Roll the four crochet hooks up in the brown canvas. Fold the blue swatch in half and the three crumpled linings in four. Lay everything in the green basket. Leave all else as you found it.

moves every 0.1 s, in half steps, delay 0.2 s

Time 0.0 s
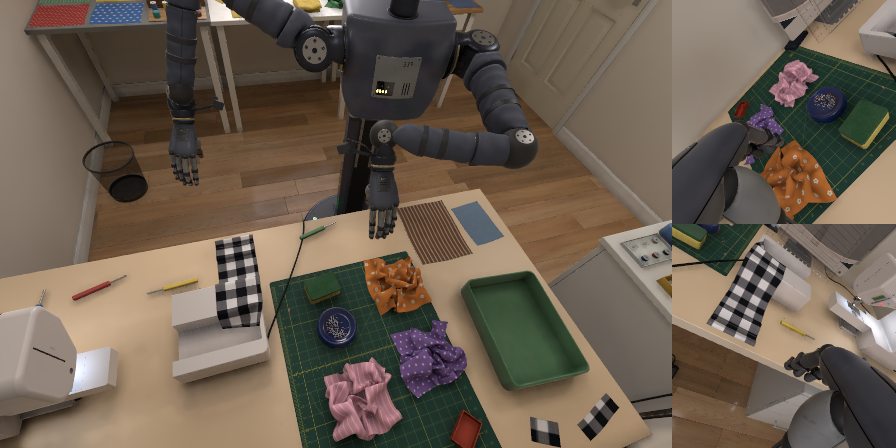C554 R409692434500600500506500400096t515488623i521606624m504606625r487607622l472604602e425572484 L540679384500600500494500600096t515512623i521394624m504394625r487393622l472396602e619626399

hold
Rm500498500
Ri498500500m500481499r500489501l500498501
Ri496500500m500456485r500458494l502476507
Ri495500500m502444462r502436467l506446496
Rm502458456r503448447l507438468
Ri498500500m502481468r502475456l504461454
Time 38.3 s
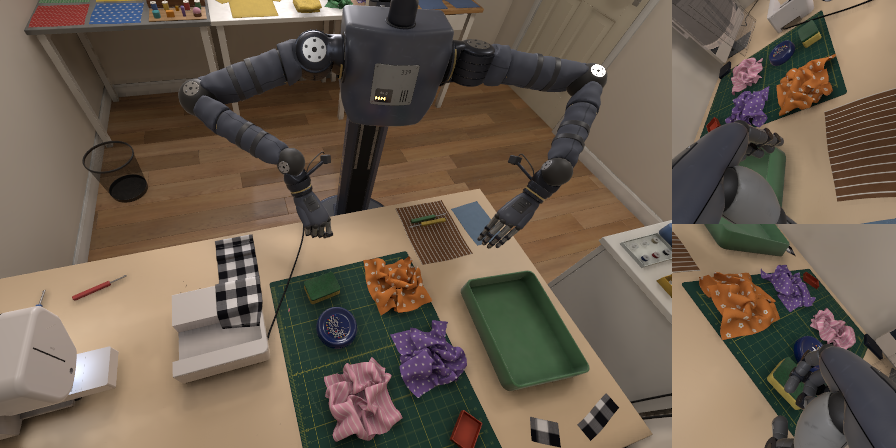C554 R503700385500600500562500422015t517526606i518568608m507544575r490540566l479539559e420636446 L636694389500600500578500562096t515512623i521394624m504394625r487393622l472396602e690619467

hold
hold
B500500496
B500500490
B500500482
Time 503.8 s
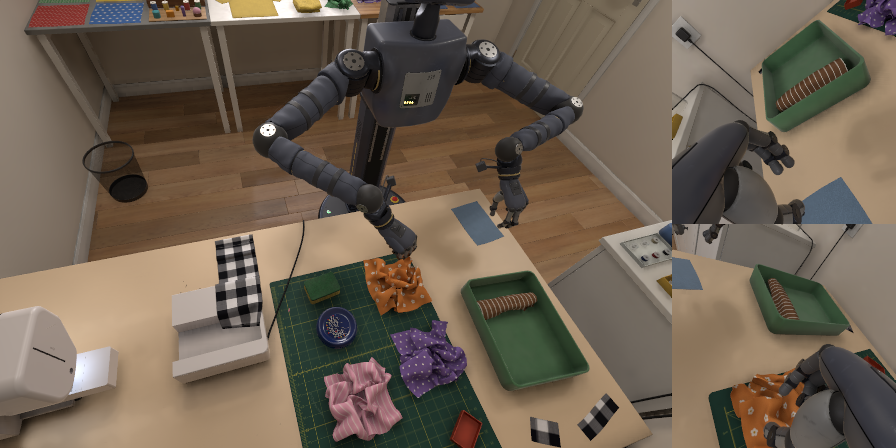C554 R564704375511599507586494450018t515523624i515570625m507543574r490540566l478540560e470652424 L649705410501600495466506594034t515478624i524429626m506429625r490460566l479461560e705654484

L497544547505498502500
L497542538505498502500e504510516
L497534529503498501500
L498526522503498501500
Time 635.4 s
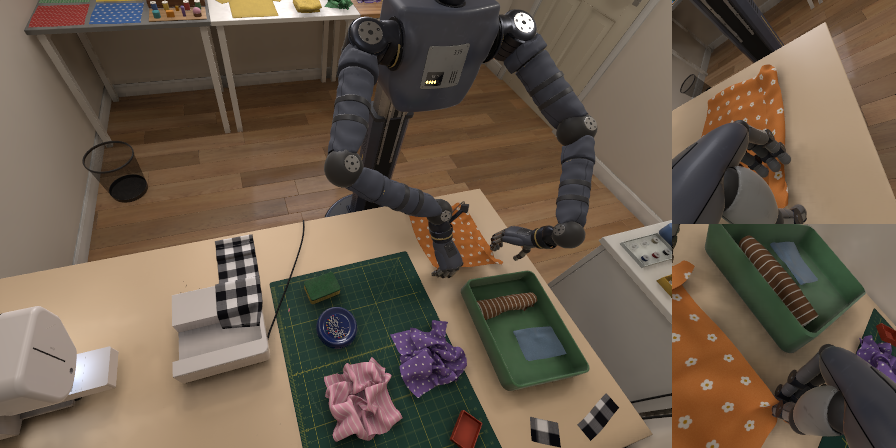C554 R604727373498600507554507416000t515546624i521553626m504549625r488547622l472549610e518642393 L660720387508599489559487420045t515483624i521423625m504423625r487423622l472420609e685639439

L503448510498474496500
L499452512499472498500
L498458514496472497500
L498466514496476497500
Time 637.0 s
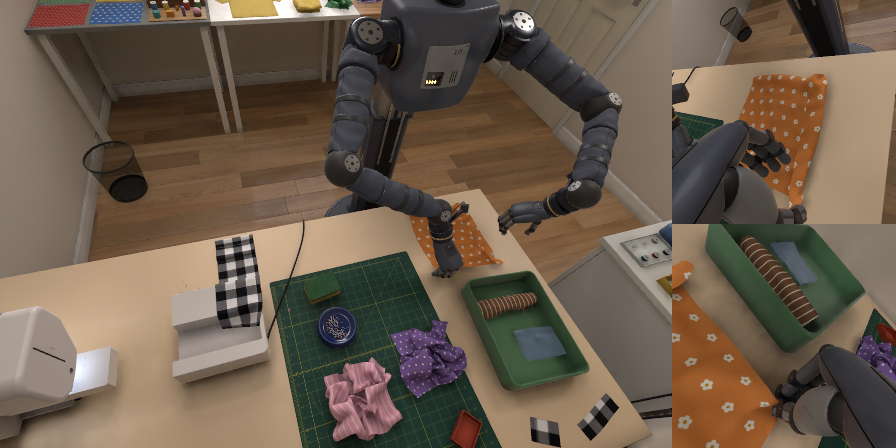C554 R604727373498600507554507416000t515546624i521553626m504549625r488547622l472549610e518642393 L657700396520597490587478455045t515483624i521423625m504423625r487423622l472420609e702630454

L447516555499472494500
L448520556497472495500
L450522555497470495500
L452522554499470494500
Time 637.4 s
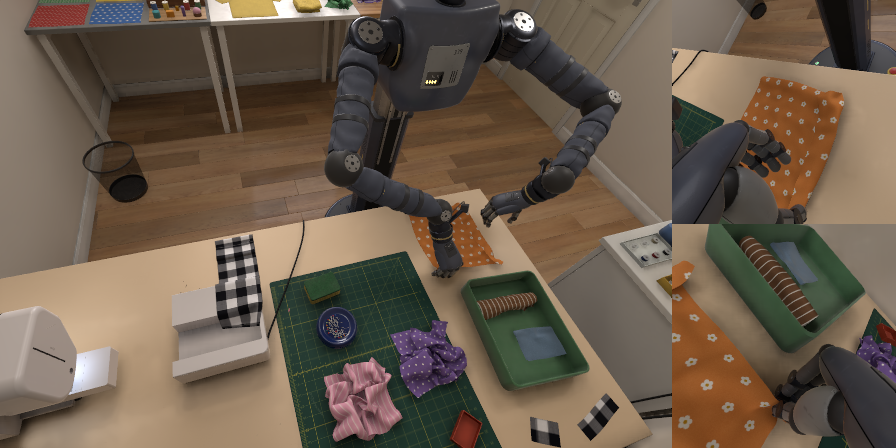C554 R604727373498600507554507416000t515546624i521553626m504549625r488547622l472549610e518642393 L646703408527596493593473475045t515483624i521423625m504423625r487423622l472420609e705632459

L453526556499470494500
L454528555499470494500
L453530554500470496500
L457534552502470495500
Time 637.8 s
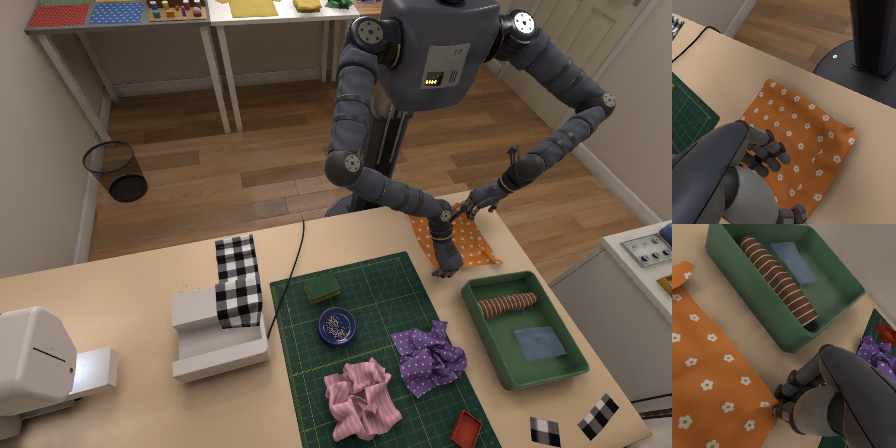C554 R604727373498600507554507416000t515546624i521553626m504549625r488547622l472549610e518642393 L637707419532595498595468493045t515483624i521423625m504423625r487423622l472420609e705635462

L462538544502470495500e486534503
L473542534500472496500e485532506
L489546522500480496500
L504546512501488497500
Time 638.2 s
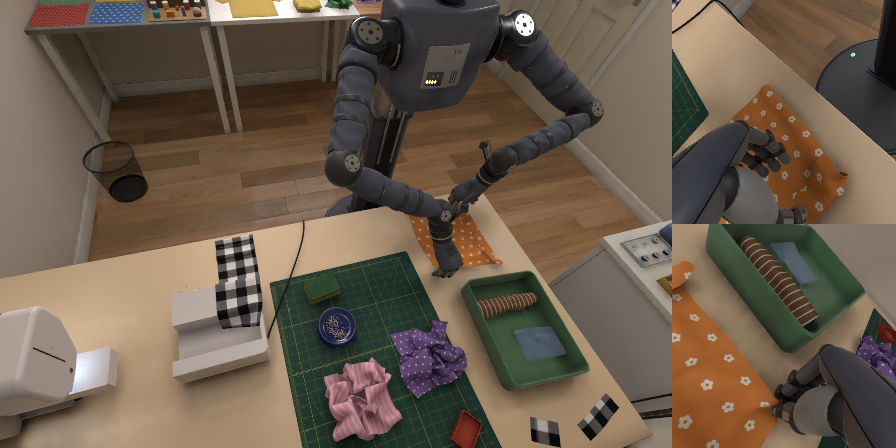C554 R604727373498600507554507416000t515546624i521553626m504549625r488547622l472549610e518643393 L628716431536593507592464517045t515483624i521423625m504423625r487423622l472420609e702644463

L512536505
L513524502
L507512501
hold
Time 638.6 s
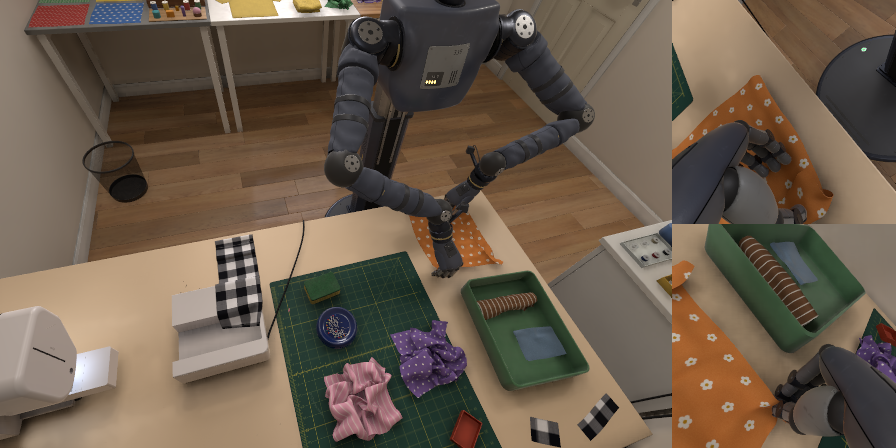C554 R604727373498600507554507416000t515546624i521553626m504549625r488547622l472549610e518642393 L628724434536593510590462524045t515483624i521423625m504423625r487423622l472420609e701647466

hold
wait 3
L505500502
L508500503
L511500503
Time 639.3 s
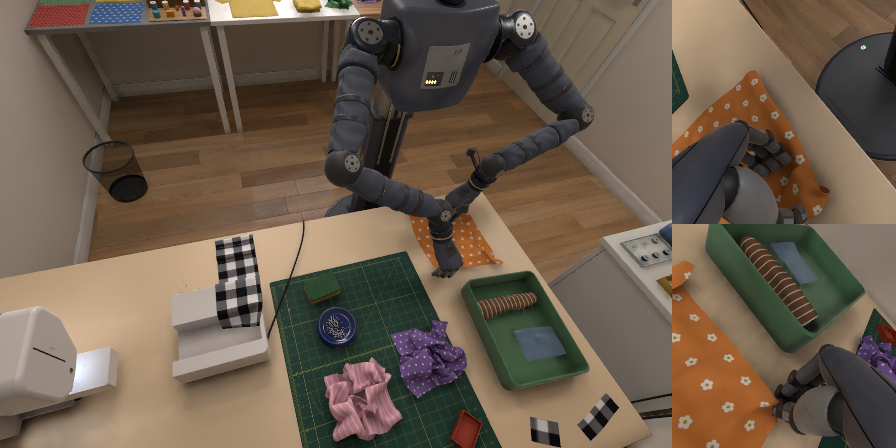C554 R604727373498600507554507416000t515546624i521553626m504549625r488547622l472549610e518642393 L629725434536593510590462523045t515483624i521423625m504423625r487423622l472420609e701647466

L511500503
L511500503
L511500503
L511498503
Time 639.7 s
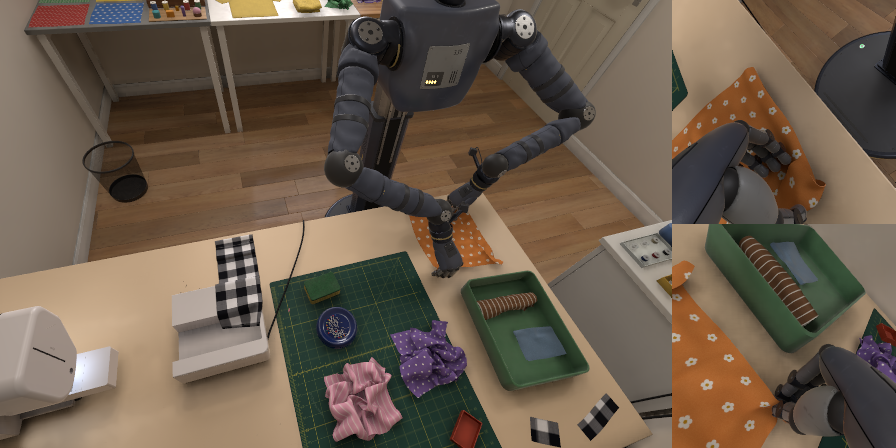C554 R604727373498600507554507416000t515546624i521553626m504549625r488547622l472549610e518642393 L631725434536593510590462523045t515483624i521423625m504423625r487423622l472420609e702646468

L511498503
L511500503
L511500503
L511500503
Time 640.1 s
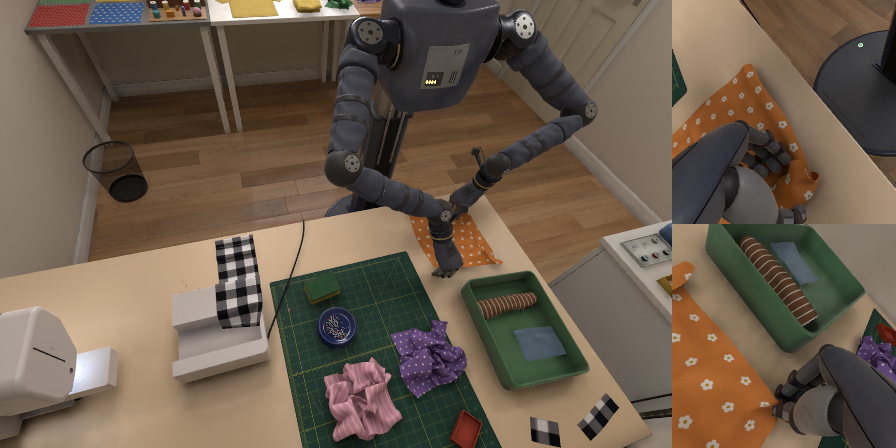C554 R604727373498600507554507416000t515546624i521553626m504549625r488547622l472549610e518642393 L634725435536593510590462524045t515483624i521423625m504423625r487423622l472420609e704645470

L511500503
L511500503
L511500503
L511500503
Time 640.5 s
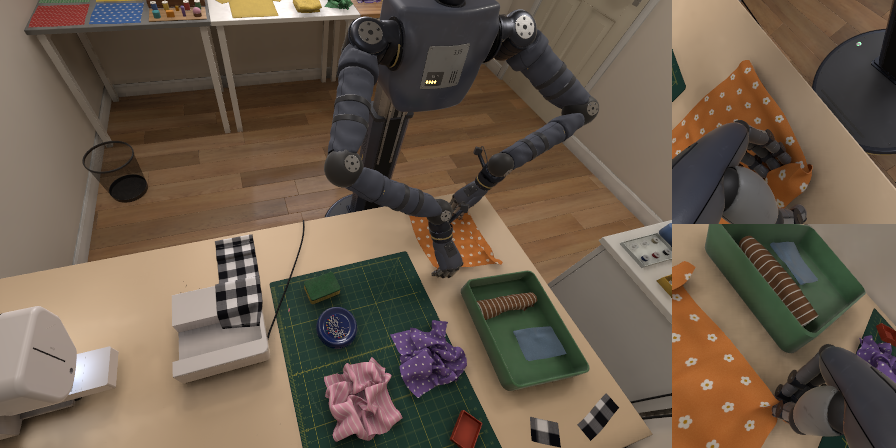C554 R604727373498600507554507416000t515546624i521553626m504549625r488547622l472549610e518642393 L636725436536593510590462523045t515483624i521423625m504423625r487423622l472420609e705644471

L513500502
L513500502
L511500503
L511500503
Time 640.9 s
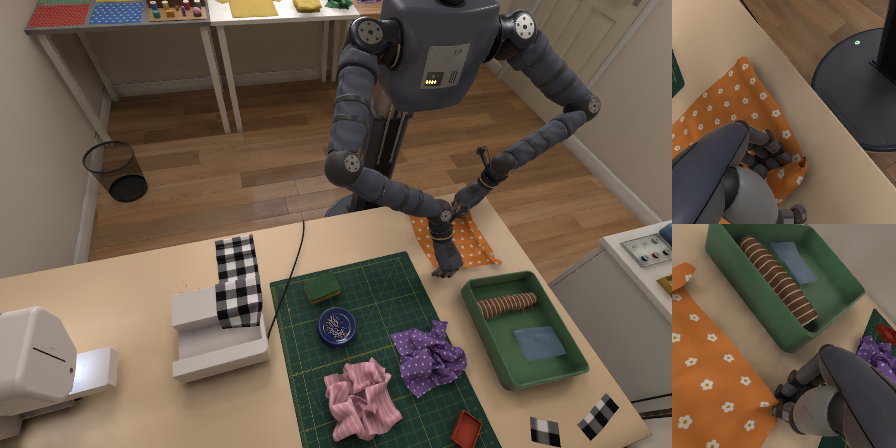C554 R604727373498600507554507416000t515546624i521553626m504549625r488547622l472549610e518642393 L638725436536593510590462523045t515483624i521423625m504423625r487423622l472420609e706643473

L511500503
L511500503
L511500503
L511500503
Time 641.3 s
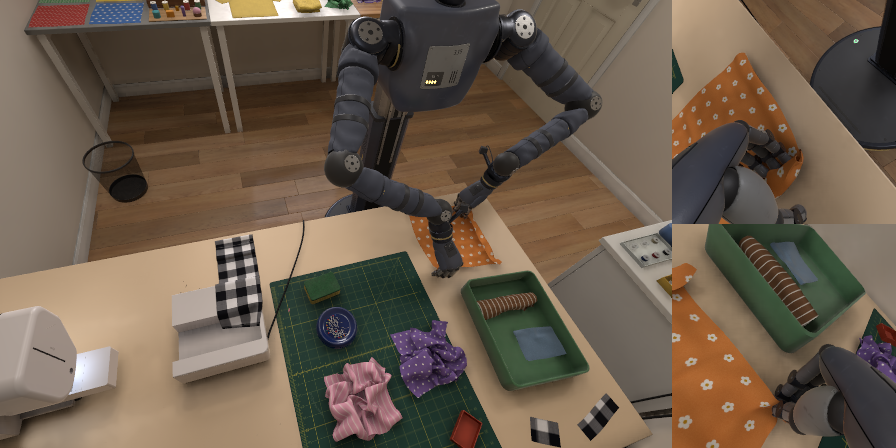C554 R604727373498600507554507416000t515546624i521553626m504549625r488547622l472549610e518642393 L641725437536593510590462523045t515483624i521423625m504423625r487423622l472420609e708641475

L511500503
L511500503
L513500502
L513500502
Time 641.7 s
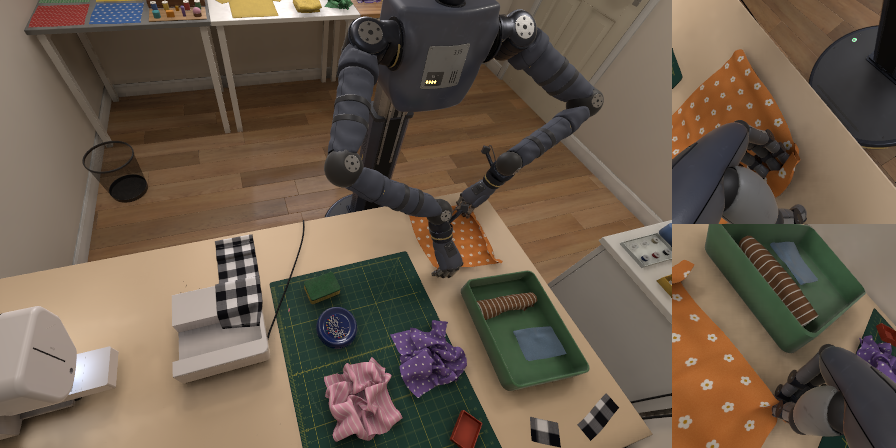C554 R604727373498600507554507416000t515546624i521553626m504549625r488547622l472549610e518642393 L643725438536593510590462523045t515483624i521423625m504423625r487423622l472420609e709640476

L511500503
L511500503
L511498503
L511498503
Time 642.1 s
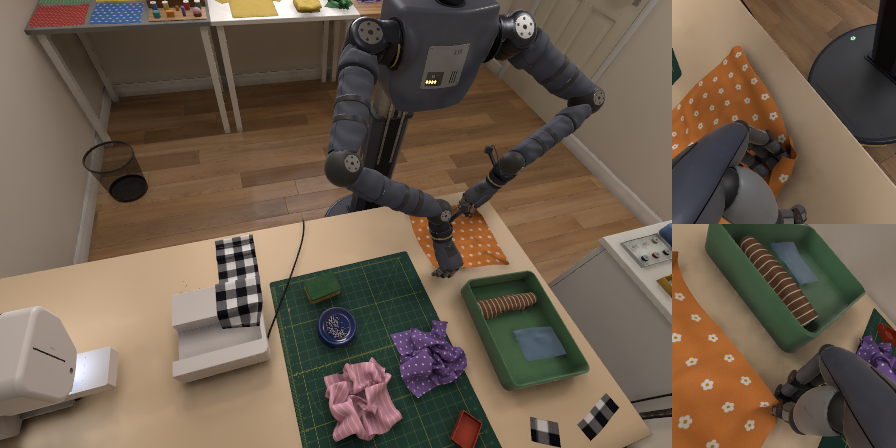C554 R604727373498600507554507416000t515546624i521553626m504549625r488547622l472549610e518642393 L646725438536593510590462523045t515483624i521423625m504423625r487423622l472420609e710639478

L511500503
L511500503
L511500503
L511500503
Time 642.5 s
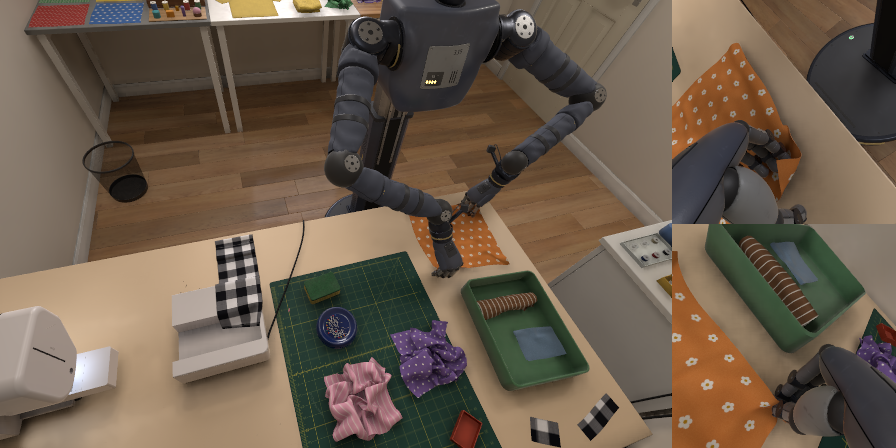C554 R604727373498600507554507416000t515546624i521553626m504549625r488547622l472549610e518642393 L648725439536593510590462524045t515483624i521423625m504423625r487423622l472420609e711638480

L513500502
L513500502
L511498503
L511498503
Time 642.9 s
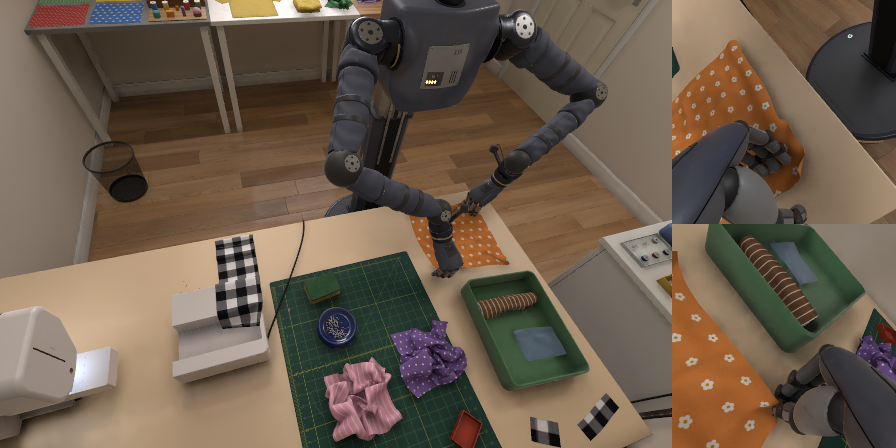C554 R604727373498600507554507416000t515546624i521553626m504549625r488547622l472549610e518642393 L651725439536593510590462524045t515483624i521423625m504423625r487423622l472420609e712636481

L510498502
L510500502
L510498502
L511496503
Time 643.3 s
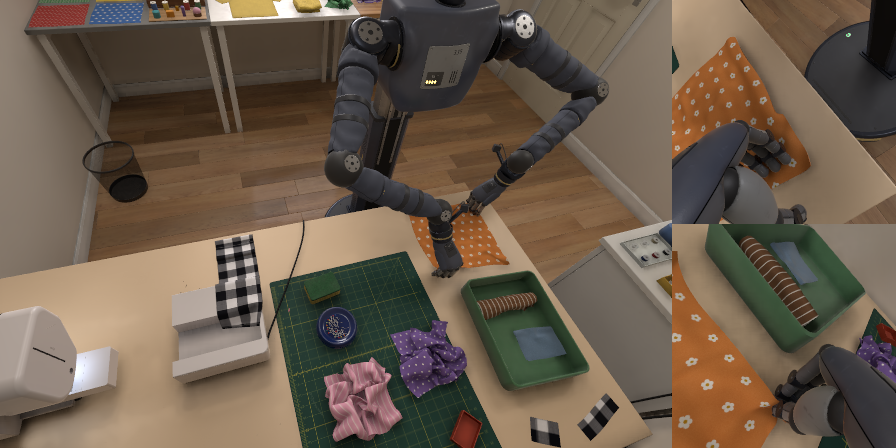C554 R604727373498600507554507416000t515546624i521553626m504549625r488547622l472549610e518642393 L653725440536593510590462524045t515483624i521423625m504423625r487423622l472420609e713635483

L511494503
L511494503
L510494502
L510494502
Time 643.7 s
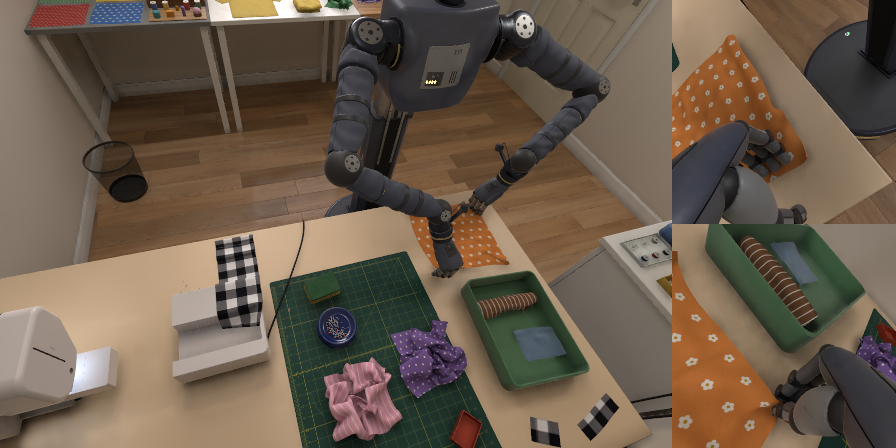C554 R604727373498600507554507416000t515546624i521553626m504549625r488547622l472549610e518642393 L656724440536593510590462524045t515483624i521423625m504423625r487423622l472420609e713634485

L510494502
L508494503
L508494503
L508492503
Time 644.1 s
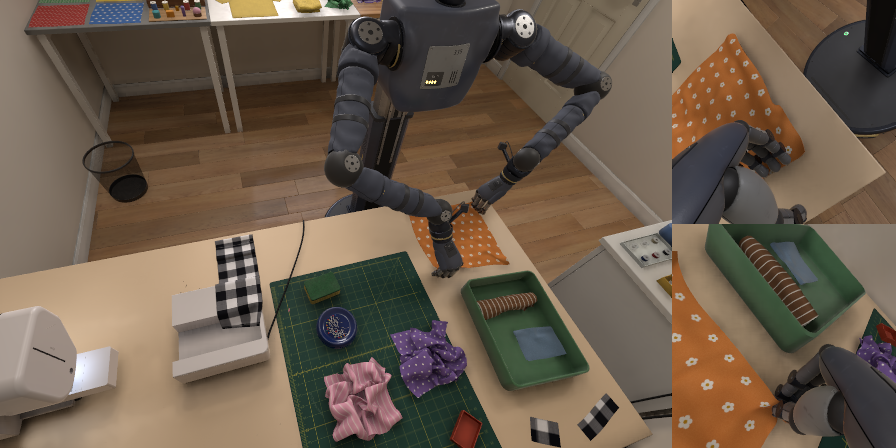C554 R604727373498600507554507416000t515546624i521553626m504549625r488547622l472549610e518642393 L657723441536593510590462524045t515483624i521423625m504423625r487423622l472420609e714632486

L507492501
L507490501
L505490502
L505488502
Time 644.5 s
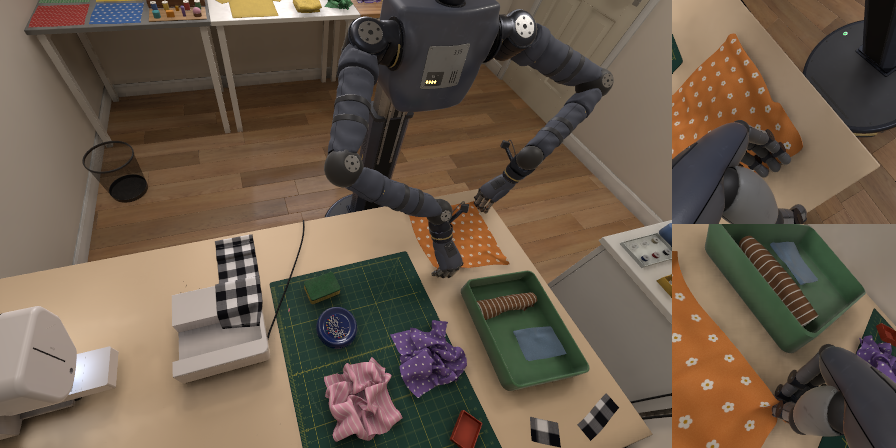C554 R604727373498600507554507416000t515546624i521553626m504549625r488547622l472549610e518642393 L659721441536593510590462523045t515483624i521423625m504423625r487423622l472420609e715630488

L504488500
L503490501
L500490500
L500488500
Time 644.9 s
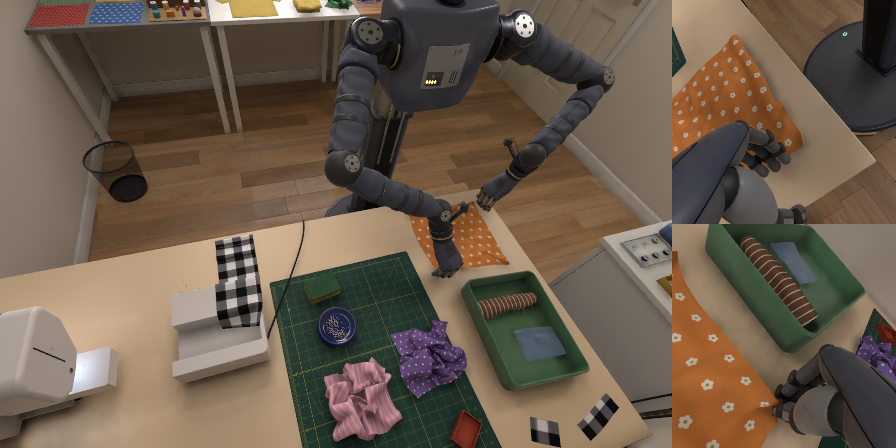C554 R604727373498600507554507416000t515546624i521553626m504549625r488547622l472549610e518642393 L660719441536593510590462524045t515483624i521423625m504423625r487423622l472420609e716629489

L500488500
L501488502
L500488500
L500488500
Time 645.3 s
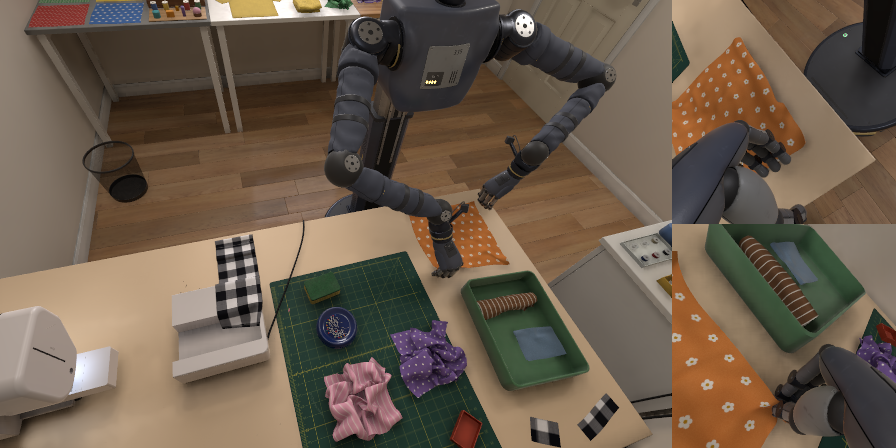C554 R604727373498600507554507416000t515546624i521553626m504549625r488547622l472549610e518642393 L660717441536593510590462523045t515483624i521423625m504423625r487423622l472420609e716628490

L500488500
L500488500
L500488500
L500488500
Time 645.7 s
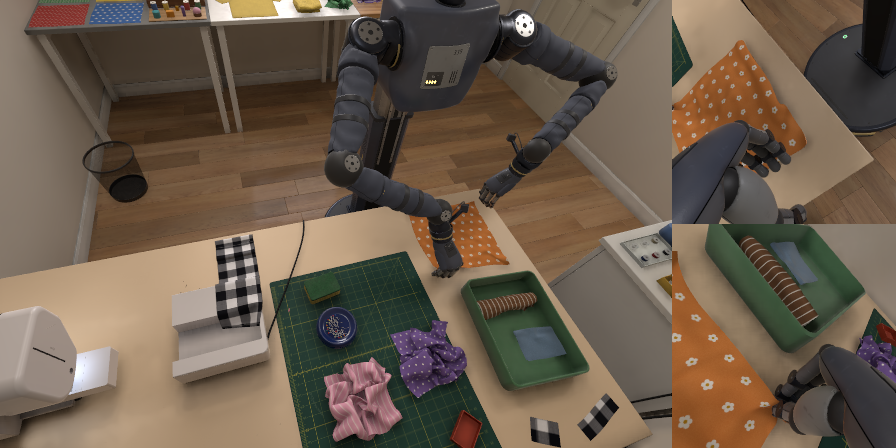C554 R604727373498600507554507416000t515546624i521553626m504549625r488547622l472549610e518642393 L661714441536593510590462523045t515483624i521423625m504423625r487423622l472420609e716627490

L500488500
L498488501
L498490501
L500490500
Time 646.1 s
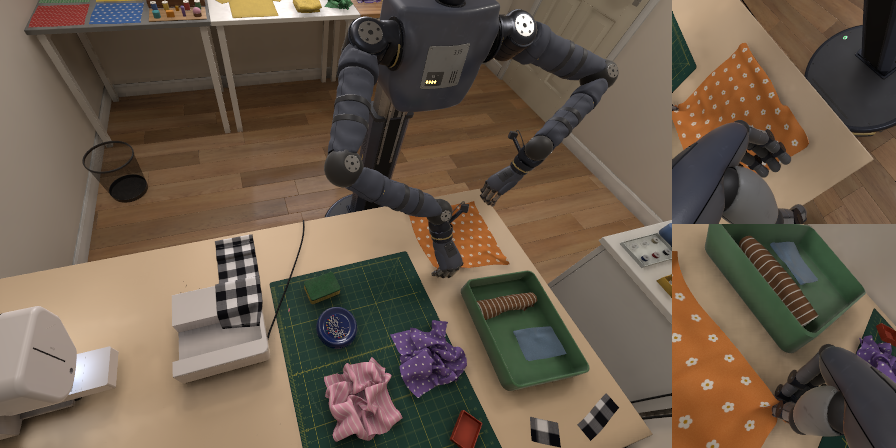C554 R604727373498600507554507416000t515546624i521553626m504549625r488547622l472549610e518642393 L661711441536593510590462524045t515483624i521423625m504423625r487423622l472420609e717626491

L500492500
L500494500
hold
hold
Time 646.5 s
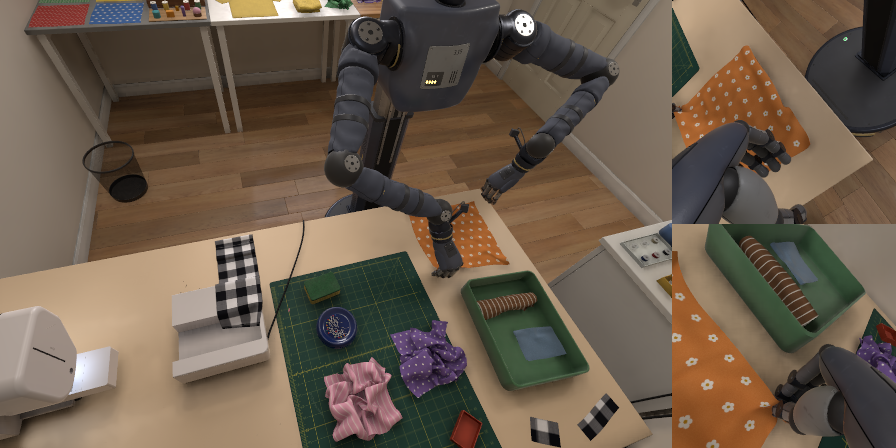C554 R604727373498600507554507416000t515546624i521553626m504549625r488547622l472549610e518642393 L660710441536593510590462523045t515483624i521423625m504423625r487423622l472420609e717625491

hold
Rt503523489i498484493m500496497r500502500l500502500 L500500496498496501500t500495500i500504500m500505500r500505500l500505500
Rt502505496i500501499m500506499r499511501l498509501 L500498491497490504500
Rt501484500i500512499m500517500r499521500l499521501 L499494485497484504500i500504500r500505500l500505500e501494497
Rt502476501i501517500m500521502r500521500l500522500 L498492479496478505500t500497500i500501500m500501500e503490496
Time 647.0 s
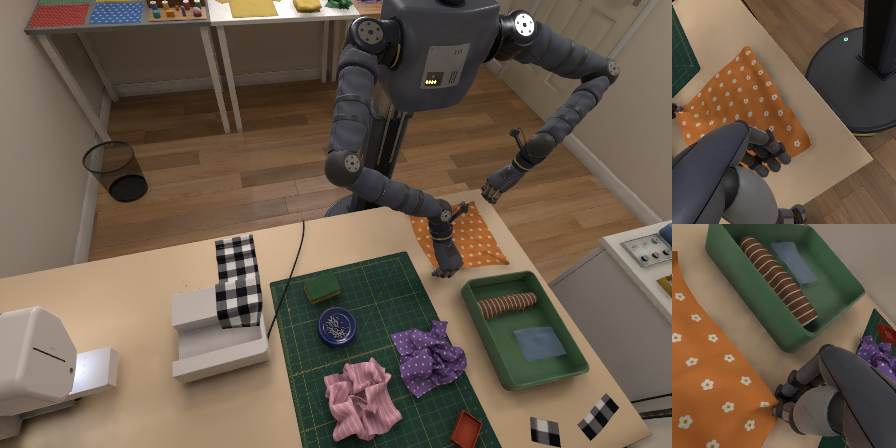C554 R604727373498600507554507416000t513546624i519554626m504550625r488548622l472550610e518642393 L660709441536593510589463526041t515481624i521425625m504426625r487425622l472423609e717625491

Rt501474501i501518499m500518501l501515499 L498492474495472507500t501489498i500505499m500502499e501496502
Rt500486500i501510499m500508500r501507499l502506499 L497492472494468510500t500498500i500501500m500501500
R500494500t500496500i501503499l501503499 L497494472494466510500t501491498i500506499m500504499
R499488498i500499500m500499500 L497496472493466508500t499505501i500499501m500499501
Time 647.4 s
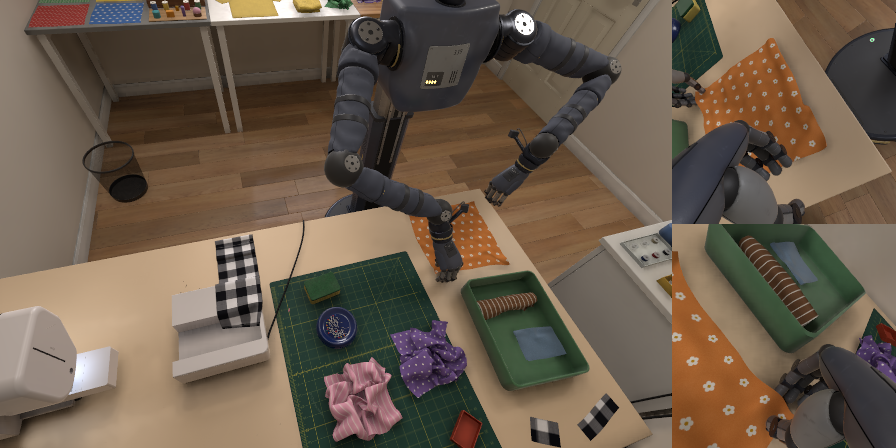C554 R604727372498600507554507416033t515523624i521571626m504571626r487570622l471572610e518642393 L660708436529595513585468542029t515473623i521429625m504429625r487428622l472426609e717624492

R500478496500502500500 L495496473495466507500
R497472495500504500500e497480490 L495496473493466508500m500498501
R497464499500506500500 L495498473493466508500
R497460506498508501500 L494500476493466508500t500501500
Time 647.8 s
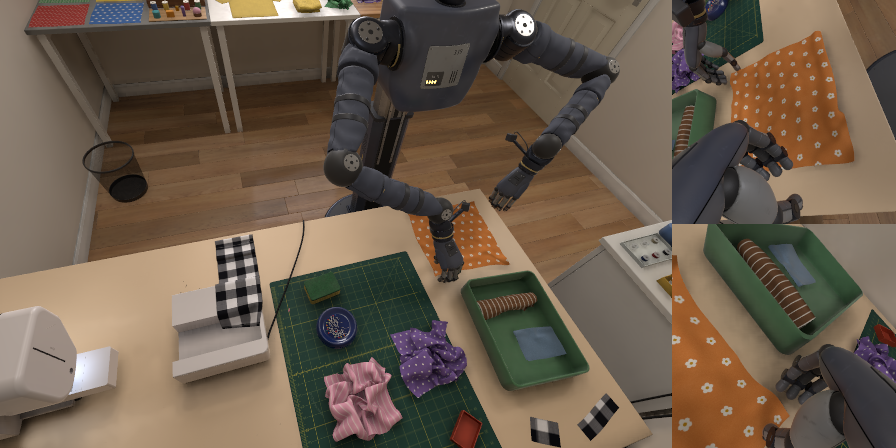C554 R604724372499600507553506415035t515522624i521572625m504571625r488572621l472574609e517640391 L658707430519597515573476564032t515476624i521429625m504429625r487428622l472426609e717625492

R496462518497506499500 L494500476493466508500
R495470530499506498500 L492500477492466506500
R494476537499506498500 L492502477491464505500
R492482540 L492504480493464504500
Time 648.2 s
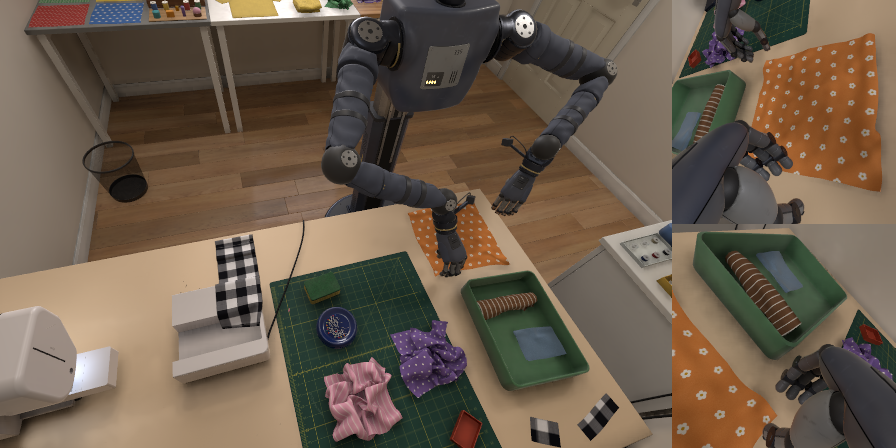C554 R603716374499600505549505413034t515522624i521571625m504571625r488572621l472574609e514638391 L657707425510599514555483582033t515477624i521429626m504429626r487428622l472426609e716627493

R492488540499504498500 L492506480493466504500
R493492542497506499500e497506504 L492510480491466505500
R491496543497506499500e500508504 L492512480490464503500
R492500545497506499500e499514507 L492514480492464502500
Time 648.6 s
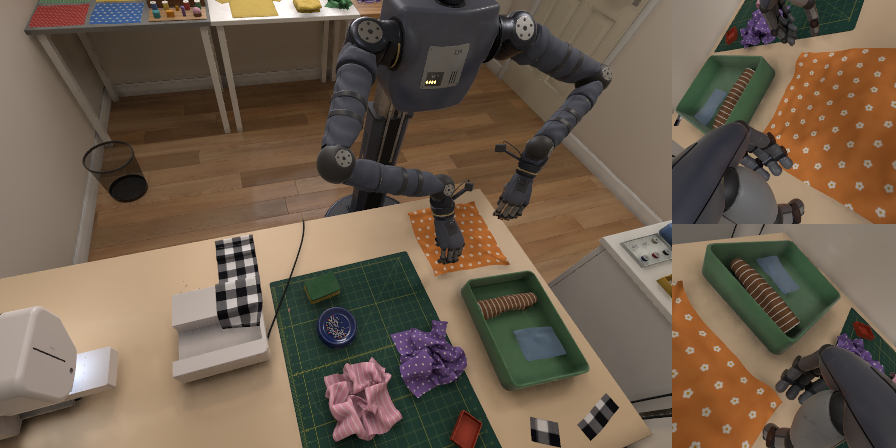C554 R601712383501600504545504411034t515522624i521571625m504571625r488572621l472574609e513639392 L655708420503599510533490594033t515477624i521429626m504429626r487428622l472426609e715632492

R490504546499506498500e498520510 L490516480493466504500
R491506543499506498500e500520509 L491516482493466504500
R492510536499506498500 L490516485492470502500
R494510532499504498500 L494514488494474501500e486526490
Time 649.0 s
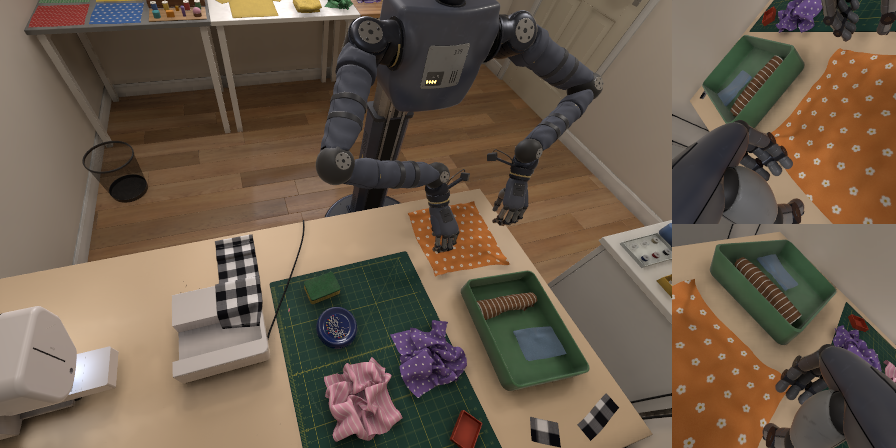C554 R600712391502600503542502409034t515522624i521571625m504571625r488572621l472574609e512642393 L653711416499600505511495599033t515477624i521429626m504429626r487428622l472426609e713638491

R497508524 L495512491496480502500
R497506515498502501500 L495508494496488502500
L496504497498494501500
R499502503500500500500
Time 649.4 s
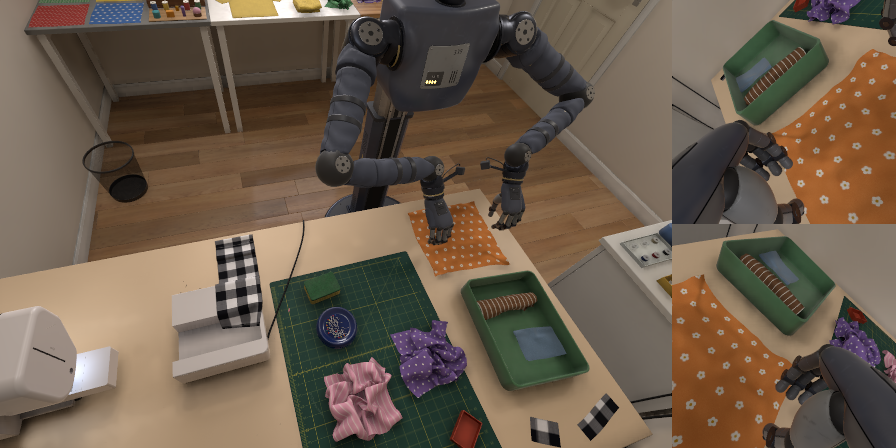C554 R599714398503600502539500408034t515522624i521571625m504571625r488572621l472574609e513646395 L651714413496600500490499599033t515477624i521429626m504429626r487428622l472426609e709644489

R500500500
hold
R500500500
R500508500 L500508500
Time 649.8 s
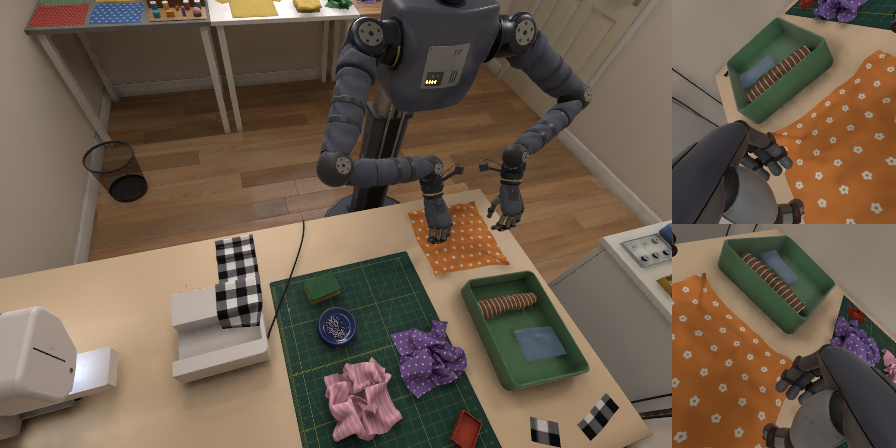C554 R598714399503600501538500408034t515522624i521571625m504571625r488572621l472574609e513646396 L651714412496600500488500599033t515477624i521429626m504429626r487428622l472426609e709645489

R499518503500502500500 L500518500
R499530503 L501530497501500497500
R500538504499502503500 L501538497
R498542505499504503500e514518509 L501542497
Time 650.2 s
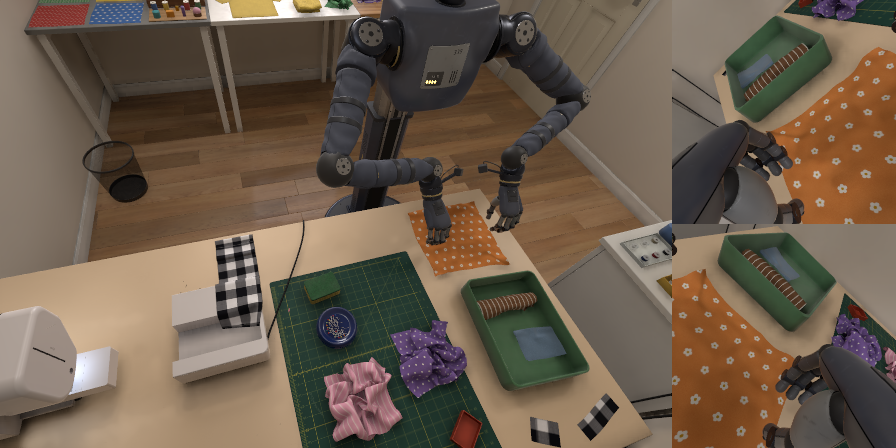C554 R598718399503600501538500407034t515522624i521571625m504571625r488572621l472574609e513648397 L651718412497600500488500599033t515477624i521429626m504429626r487428622l472426609e708646489

R498542505 L501542497499500498500
R500532504500502500500 L501534497
R499522503 L499522498
R500510500 L501510497
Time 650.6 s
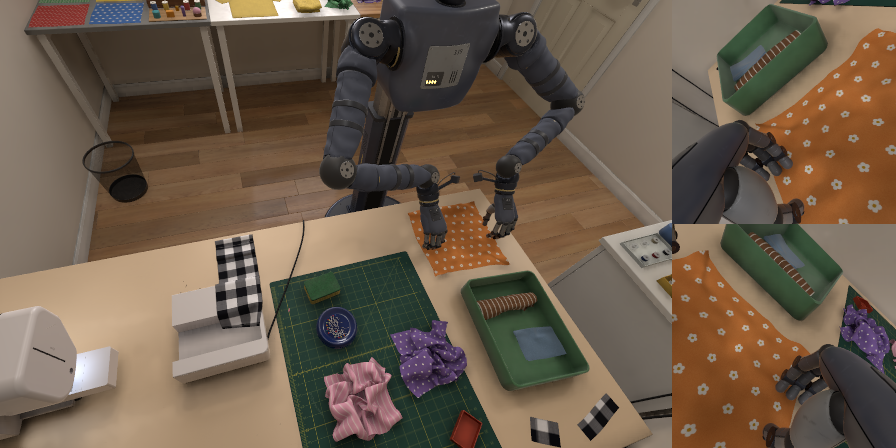C554 R598726400502600501536500407034t515522624i521571625m504571625r488572621l472574609e515651398 L651726412498600500488500599033t515477624i521429626m504429626r487428622l472426609e706650488

R500504500
L500500500
hold
hold
R498504501 L500504500
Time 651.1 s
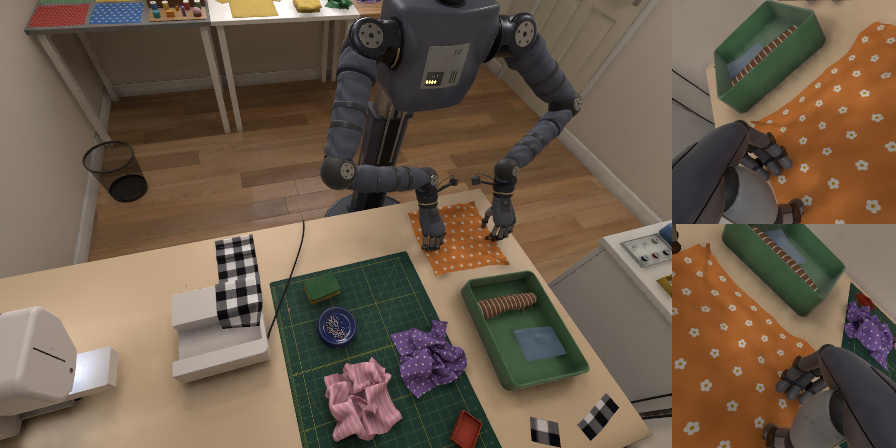C554 R598728400502600501536500407034t515522624i521571625m504571625r488572621l472574609e515653399 L651728411498600500488500599033t515477624i521429626m504429626r487428622l472426609e705651488

R500506500 L500506500
R500506500
L500502500
R500504500 L498504501
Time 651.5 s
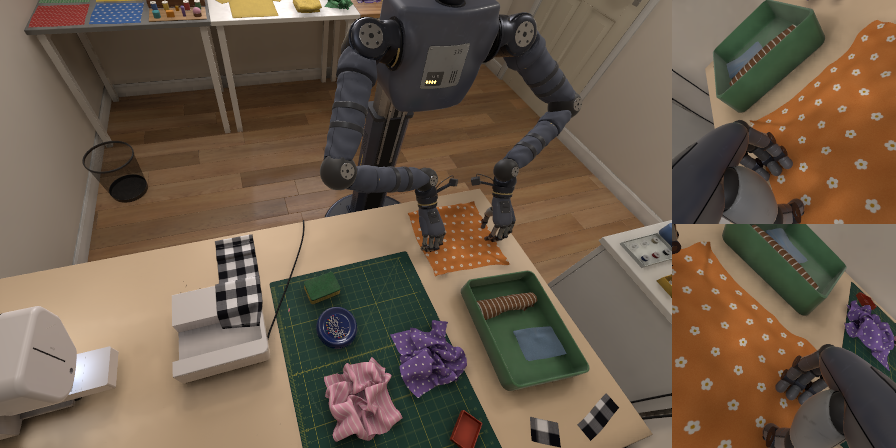C554 R598729400502600501536500407034t515522624i521571625m504571625r488572621l472574609e515653400 L651729411498600499488500599033t515477624i521429626m504429625r487428622l472426609e705652488

L498506501
R498506501t500501500m500501500
hold
Li500499500
hold
Lm500499500
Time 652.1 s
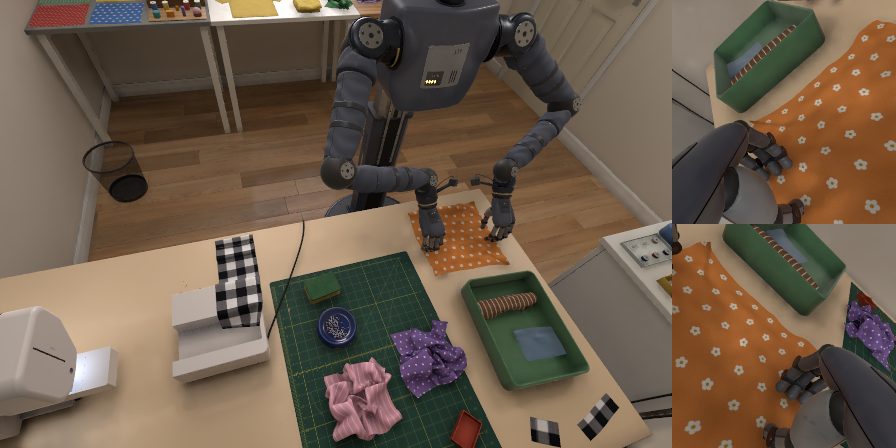C554 R598729400502600501536500407034t515522624i521571625m504571625r488572621l472574609e515653400 L651729411498600499488501599033t515477624i521429625m504429625r487428622l472426609e704652488

Lt501501501
Rt500504500i500496500m500497500r500497500l500496500 Lt501497500i500504500m500504500r500505500l500504500
Rt500505500m500496500r500496500l500495500 Lt501496500i500505500l500505500
Ri500496500r500496500l500495500 L501506502t501495500m500505500r500505500l500505500
R499506498t500505500i500495500m500496500r500496500l500495500 Li500505500m500505500r500505500l501505500
R499506498498502501500t500505500m500496500r500496500l500495500 Lt500496500i500505500m500504500r500505500l501505500
Rt500505500i500495500m500496500r500496500l500495500 Lt500496500i500505500m500505500r500505500l500505500
